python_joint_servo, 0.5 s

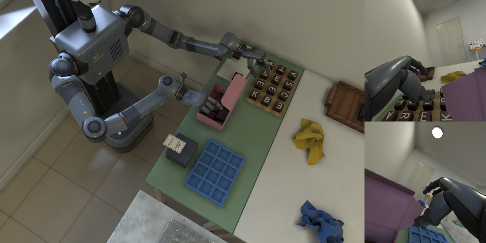R joints 73 37 -73 102 -7 -69 102, 672 77 213, 72 23 -65, 68 -4 73, 47, tips 17 3 124, 27 90 126, 6 44 75, -13 40 67. L joints 27 37 3 94 15 -46 46, 740 418 174, 70 -15 -70, -68 -45 -58, 28, tips 17 -15 124, 26 -77 125, 6 -44 75, -13 -41 67. Torso joints 476. Base. Camera 847 -447 1197, -22 36 -91, 79 61 5
right.servo_j([1.271, 0.645, -1.272, 1.776, -0.116, -1.202, 1.786])
right.gripper.move(0.047)
right.move_thumb(0.017, 0.003, 0.124)
right.move_index(0.027, 0.090, 0.126)
right.move_middle(0.006, 0.044, 0.075)
right.move_ring(-0.013, 0.040, 0.067)
left.servo_j([0.467, 0.637, 0.053, 1.634, 0.254, -0.797, 0.808])
left.gripper.move(0.028)
left.move_thumb(0.017, -0.015, 0.124)
left.move_index(0.026, -0.077, 0.125)
left.move_middle(0.006, -0.044, 0.075)
left.move_ring(-0.013, -0.041, 0.067)
torso.move(0.476)
base.move(0.000, 0.000, 0.000)

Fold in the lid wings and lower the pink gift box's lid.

right.servo_j([1.217, 0.697, -1.170, 1.558, 0.037, -0.919, 1.857])
right.gripper.move(0.031)
right.move_thumb(0.017, 0.013, 0.124)
right.move_index(0.027, 0.079, 0.125)
right.move_middle(0.006, 0.043, 0.075)
right.move_ring(-0.013, 0.040, 0.066)
left.servo_j([0.466, 0.637, 0.053, 1.631, 0.254, -0.794, 0.808])
left.move_ring(-0.013, -0.041, 0.066)
